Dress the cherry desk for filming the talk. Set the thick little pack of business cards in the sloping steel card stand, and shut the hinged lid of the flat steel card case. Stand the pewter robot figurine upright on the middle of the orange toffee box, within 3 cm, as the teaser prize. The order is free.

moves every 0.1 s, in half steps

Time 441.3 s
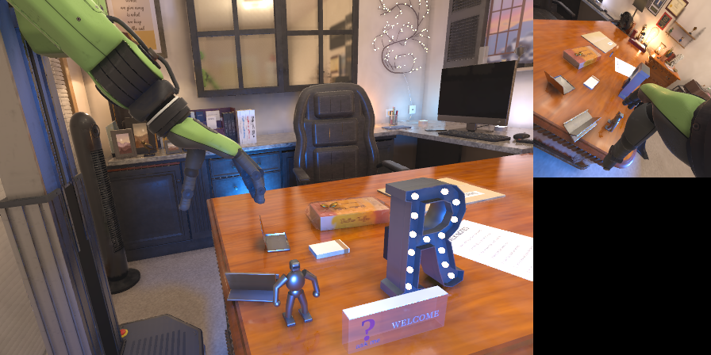C516 R478541363500600500597500526096t515488623i521606624m504606625r487607622e412435340

hold
Rm500498500
Ri498500500m500481499r500489501
Ri496500500m500456485r500458494
Ri495500500m502445462r502437467
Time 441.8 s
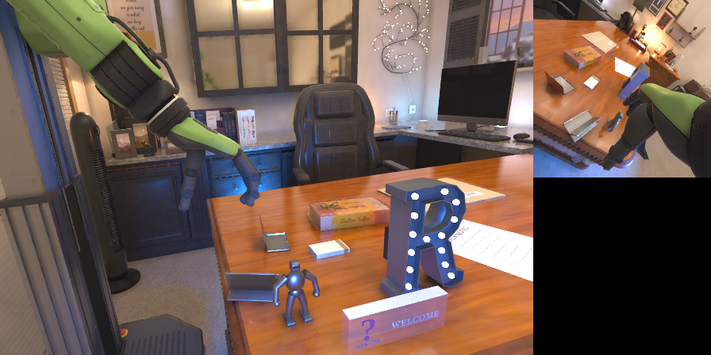C516 R478541363500600500597500526086t515488623i518605624m504571617r487576620e412435340

Rm502460457r503450448
Ri498500500m502483470r502479458
Rr501496480
Rm500499494r500499493
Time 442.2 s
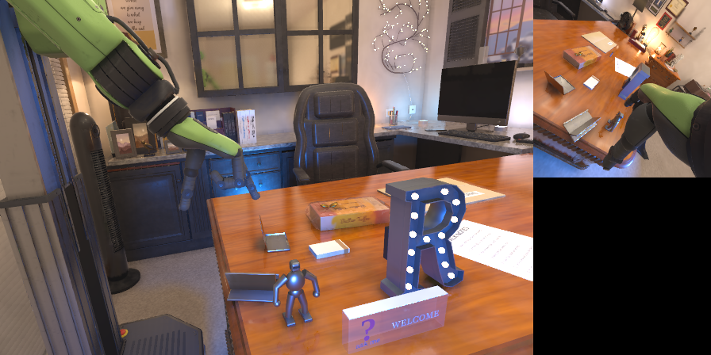C516 R478541363500600500597500526072t515488623i515605624m506544579r490539571e412435340

Rt500501500i500499500m500500495r500500495
R507496503493500495500t500509501i500491501r500501496
R521488507484500487500t500514501i500488501
R530478511477500479500t500515501i500485501
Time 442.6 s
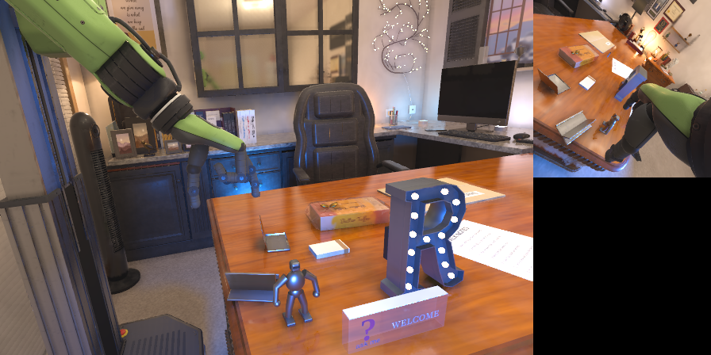C516 R481539364506600493596496526055t515499624i516594625m506544574r490540566e411436340

R535472511473502477500t500513500i500486500
R536468512468502477500t500513500i500487500
R538466512468502477500t500513500i500488500
R541464511468502479500t500502500i500498500
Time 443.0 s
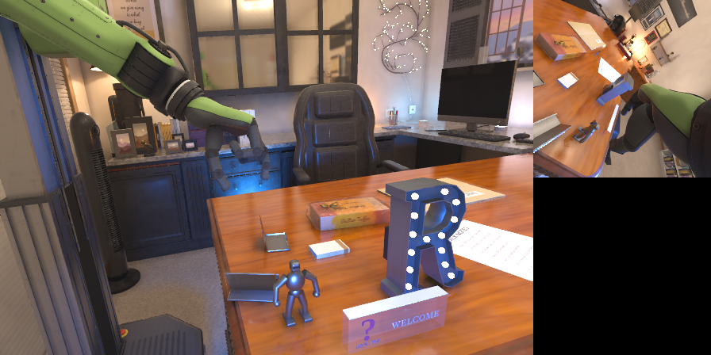C516 R489532365522593471595486527031t515515624i516578625m506544574r490540566e405446340

R543462512466504483500t500509499i500491499m500500498r500500499
R545462513464504487500t500501500i500496500m501500500r500500501
R546462514466504494500t500503500m500500501r500500501
R546464514468504499500t500502500i500498500m500500501r500500501
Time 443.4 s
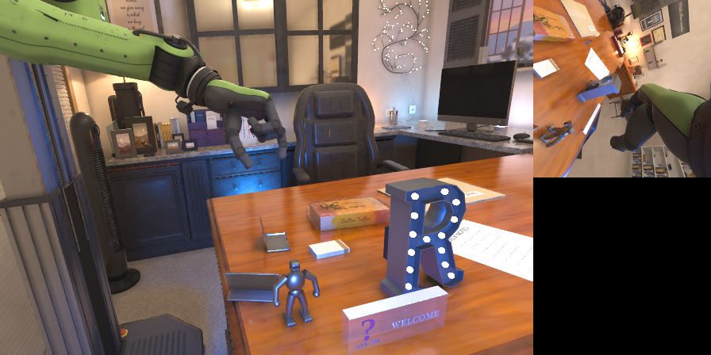C516 R498523366527581448595486527027t515517624i515574625m506544574r490540567e400466347

R543468512472504505500t501515497i501486497m500500498r500500497
R534476508476504509500t500502500i499500500m500500499r500500499
R523484503480502511500t500507499i500495499r500500499
R514494497486500511500t499494502i499507502m500500501r500500501
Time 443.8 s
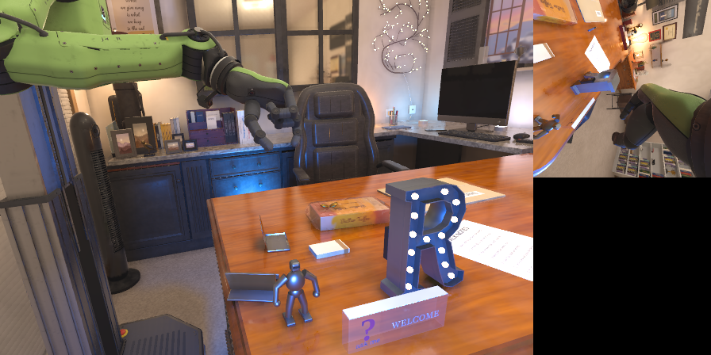C516 R504519368520573435596497526016t515525623i515568624m506543573r490540565e405481358

R508504492492500508500m500500501r500500501
R503508493496500505500t500495501
Ri500502500
hold
hold
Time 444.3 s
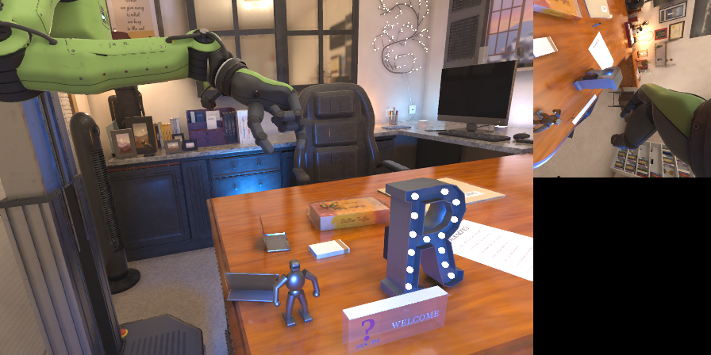C516 R505520367518572433596500526023t515520625i515573626m506544574r490540566e406484361

hold
R500504500
R500512500e500512500
R500524500e500526500
R499538502e500538500
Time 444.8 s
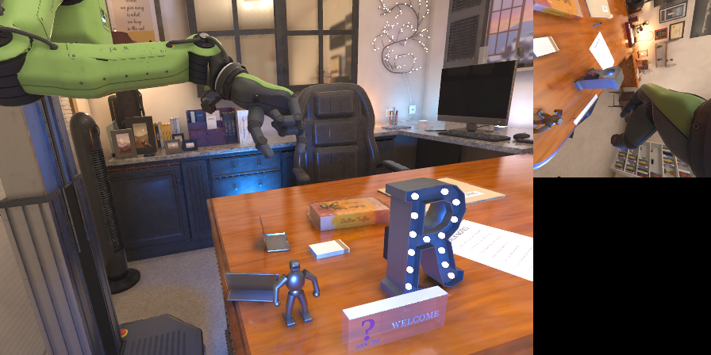C516 R505523366518572433596500526023t515520625i515573626m506544574r490540566e406486361

R501548503e499546502
R501556503e498550504
R500556500e498550504
R500552500e499548502
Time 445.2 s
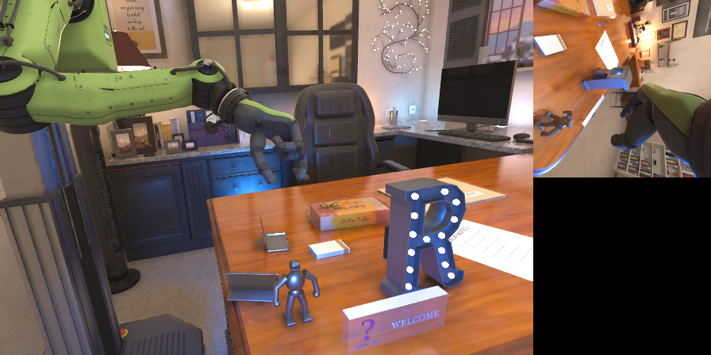C516 R505534366518573434596501527023t515520625i515573626m506544574r490540566e406496361

R499548502e500546500
R499548502e499546502
R499546502e500546500
R500546500e500546500
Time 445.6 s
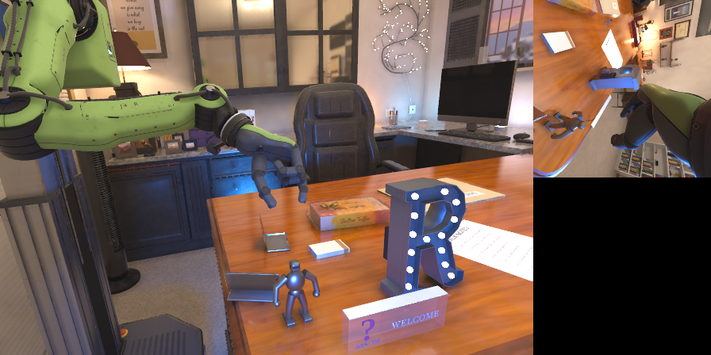C516 R505545366518573434596501527023t515520625i515573626m506544574r490540566e406507361

R499546502e500546500
R499546502e500546500
R499546502e500546500
R502546501e500546500
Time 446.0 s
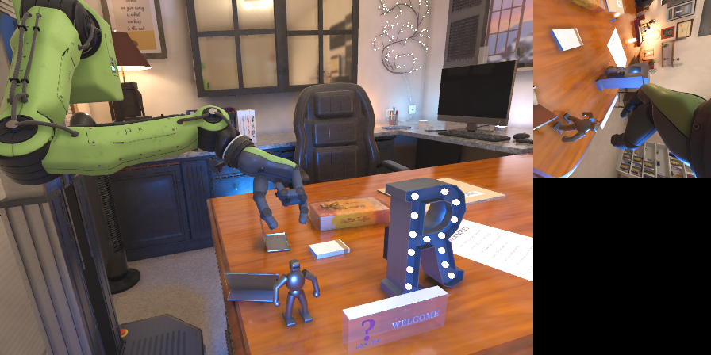C516 R505554367518573434596501527023t515520625i515573626m506544574r490540566e406516361

R502544501e500544500
R499536502e502542496
R499524502e502530496
R500512500
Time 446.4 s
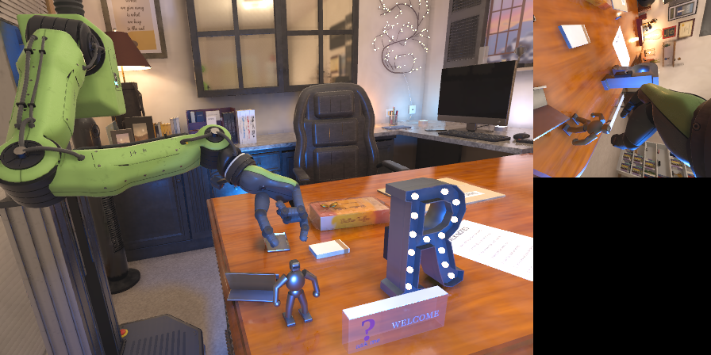C516 R505562367518572433596500526023t515520625i515573626m506544574r490540566e406525361

R500502500
hold
hold
hold
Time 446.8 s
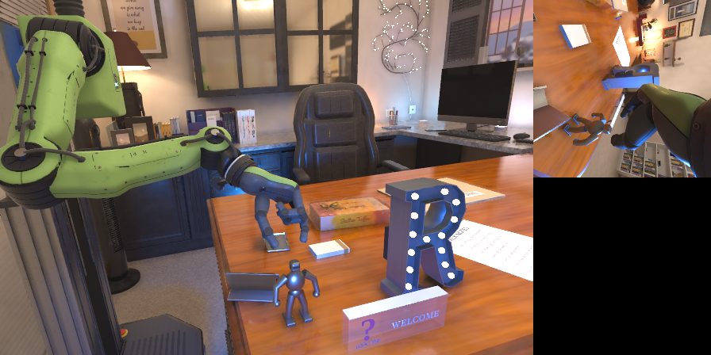C516 R505562367518572433596500526023t515520625i515573626m506544574r490540566e406525361

R501516492502500501500t500503500i500497500
R505532485t500508499i500493499m500500498r500500498
R504536480504500500500t500504499i500497499m499500500r500500499
R505530483t500499500i500501500m500500501r500500501
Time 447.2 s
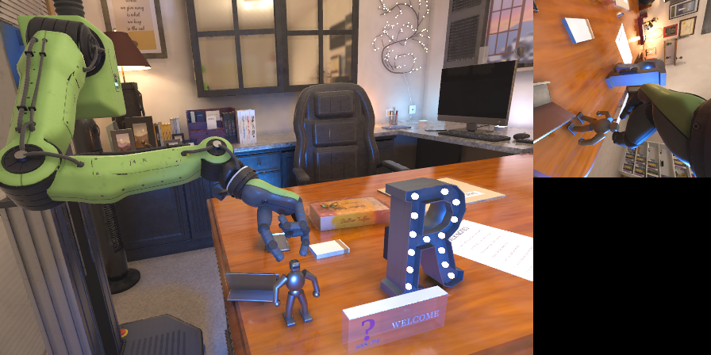C516 R506568363518574435596500526016t515525624i515569625m506543573r490540565e406526361

R503522488502500501500r500500501
R503516493r500500501
hold
hold
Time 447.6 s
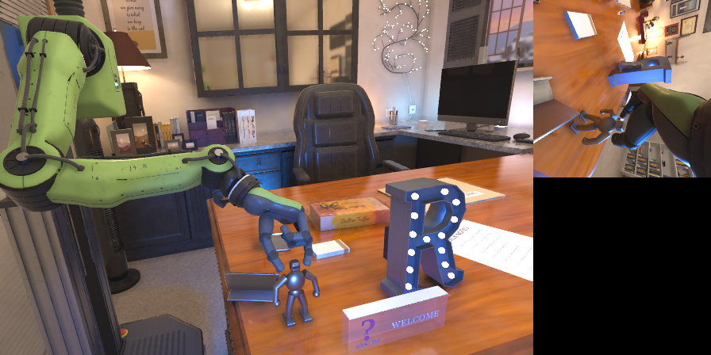C516 R506571362518574435596500526020t515523624i515571625m506543574r490540566e406527362

R500500500
Rt500505500i500495500
hold
Rt500505500i500495500
Rt500504500i500495500
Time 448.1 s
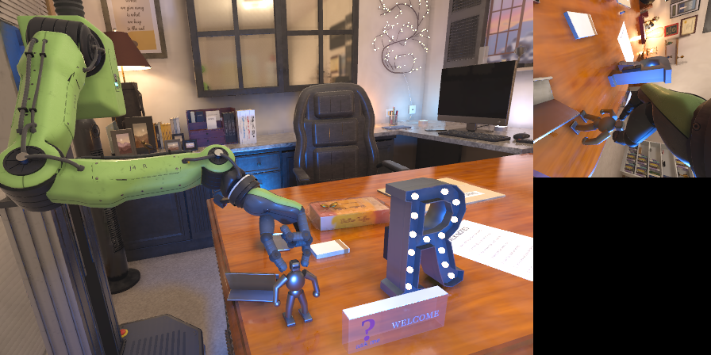C516 R506571362518574435596500526012t515528624i515566626m506543574r490540566e406527362

Rt500504500i500495500
Rt500504500i500495500
Rt499504500i500494500
Rt500504500i500498500
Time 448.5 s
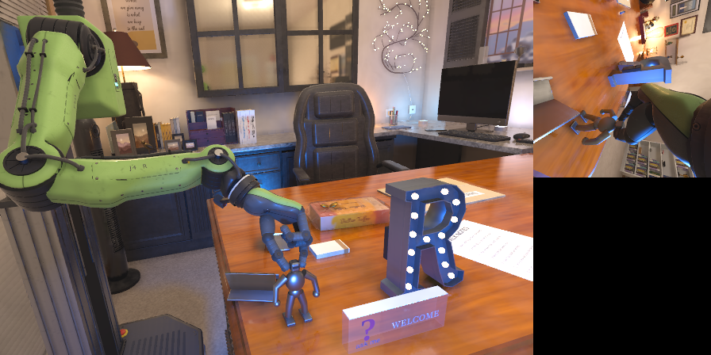C516 R506571362518574435596500526006t515532625i515561626m506543574r490540566e406527362

Rt500501500i500498500
Rt501508498i502490497m500500499r500500499
Rt501516494i503481493m500500497r500500497
Rt502522491i504476490
Rm500500497r500500497
Rt502522492m500500497r500500497
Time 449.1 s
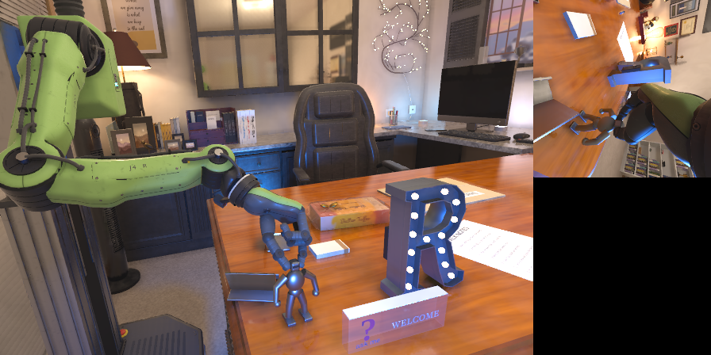C516 R506571362518574435596500526003t517533624i523559626m506544571r490540563e406527362

Rm500500497
Rt501523491i496478490m500500497r500500497
hold
R497494501500504500500t503521493i498480492m500500497r500501497
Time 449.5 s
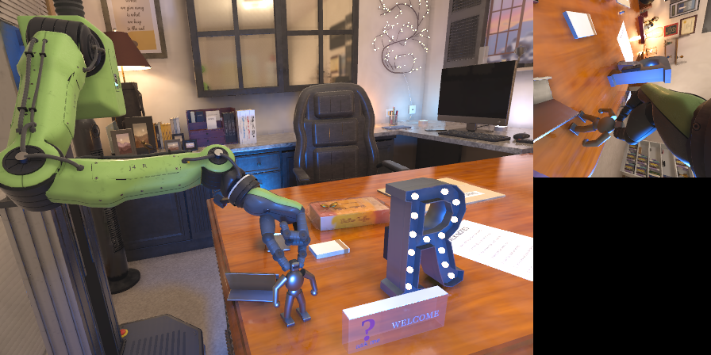C516 R506571362518574435597500526004t514533624i517559625m507544568r490540559e405527362

R499476502500508500500t505519493i502483493m500500497
R501466503500512500500t505518494i501483493m500500497r500501498
R503466503500512500500t504517494m500501497r500501498
R501474503500510500500t503516495i501484494
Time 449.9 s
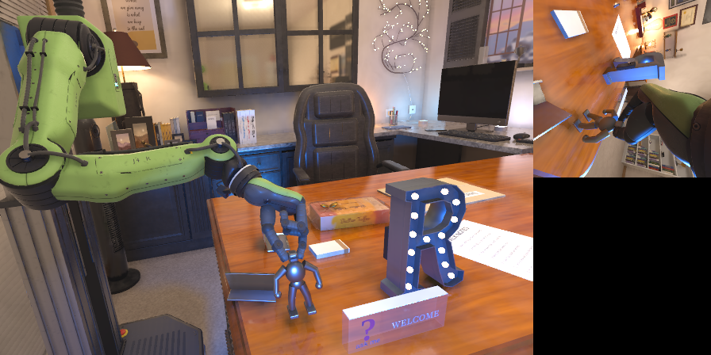C516 R506566362513574434598500519004t517533624i516559625m507544564r490542557e408526362

R500484500i503485495r500501499
Rt501515495r500501500
Ri502485495
hold
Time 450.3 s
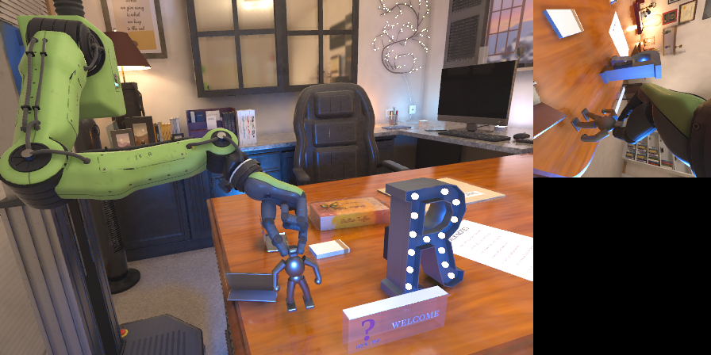C516 R506564362511574434599500517004t517533624i516560626m507545563r490543556e408526362

R503494503498502504500
R509482510497508507500
R521476531500506511500
R539476561501496512500
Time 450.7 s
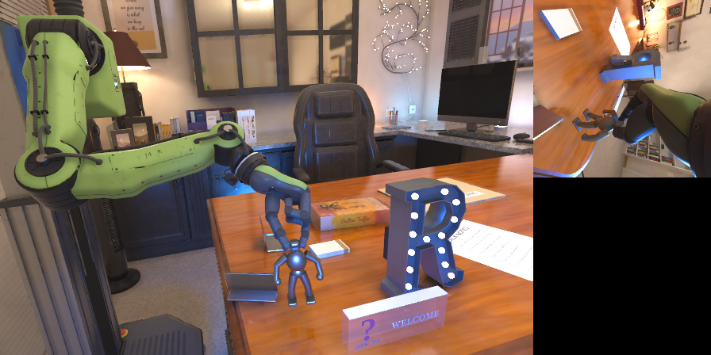C516 R508561364506574433599504514004t517533624i515560626m507545563r490543556e413529367

R550476585504484511500
R554476596504476506500
R552478597503470503500
R551480599502468501500t500514496
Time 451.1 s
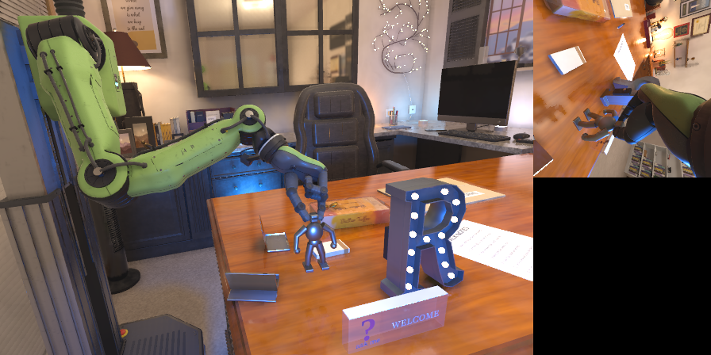C516 R519557383512576436595510529004t517533624i515560626m507545563r490543556e425536383

R549482602501466498500
R549482602501468498500
R547484603501468498500
R547484603500470500500
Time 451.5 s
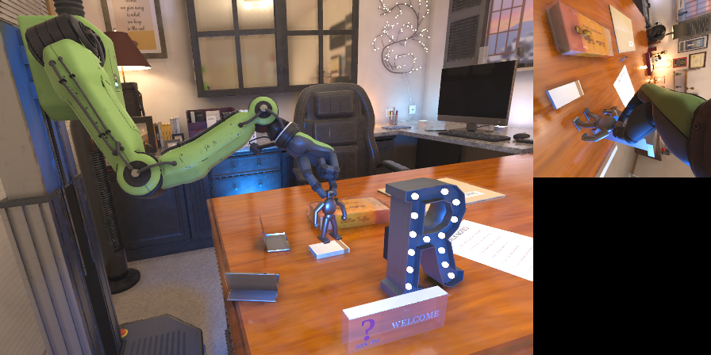C516 R530553404527576441586509551004t517533624i515560626m507545563r490543556e433538400

R545486602500470500500
R547484603501472498500
R544486604501472498500
R543486606500472500500
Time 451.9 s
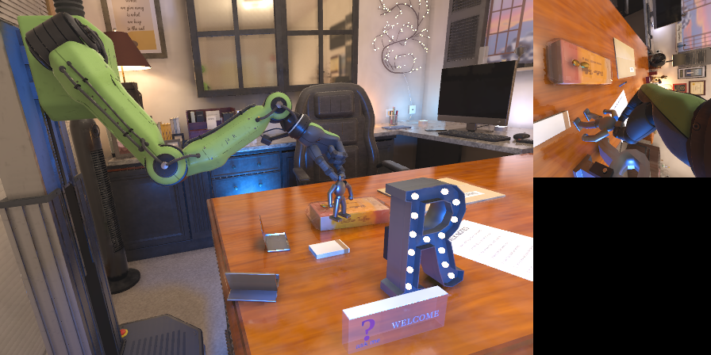C516 R541551426539576448573509568004t517533624i515560626m507545563r490543556e441536417

R541490605500474500500
R541488605501476498500
R538492602501478498500
R535492596500480500500
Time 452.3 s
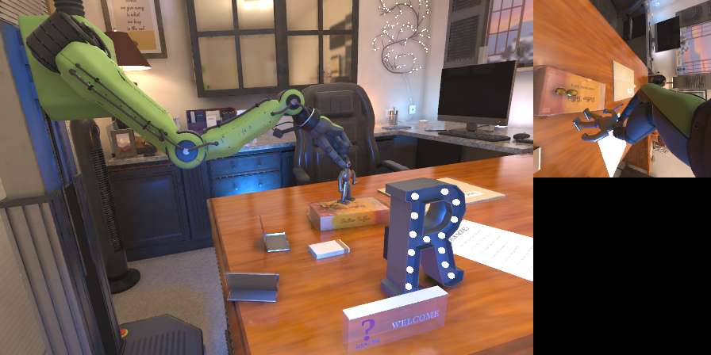C516 R550549448548576456560509580004t517533624i515560626m507545563r490543556e448530431

R530498585500482500500t499514495
R525500572501486498500
R517510556501490498500
R511516535500494500500
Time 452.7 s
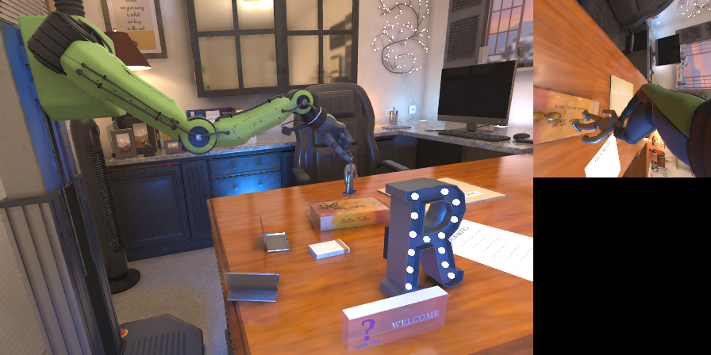C516 R556549463552576461551509586004t515533624i515560626m507545563r490543556e453523440

R505518519500496500500
hold
hold
hold
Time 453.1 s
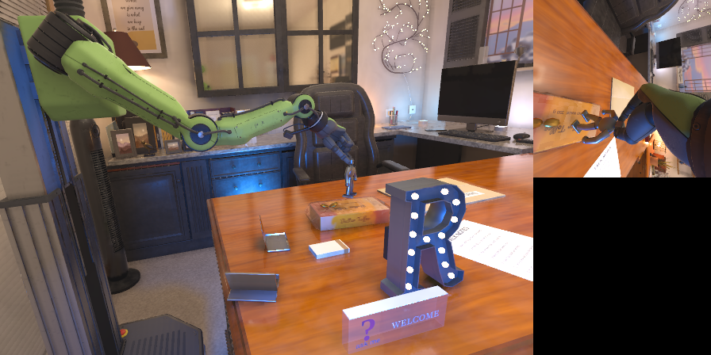C516 R557552465553576462549509587004t515533624i515560626m507545563r490543556e453522441

hold
R496514498503502497500
R495530498504504495500
R495530498504502495500
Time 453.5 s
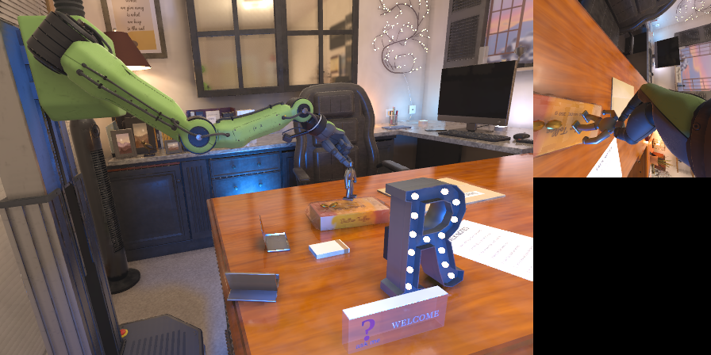C516 R556555465553576463551507586004t515533624i515560626m507545563r490543556e452524440

R498518499
R500510500
R500506500
hold
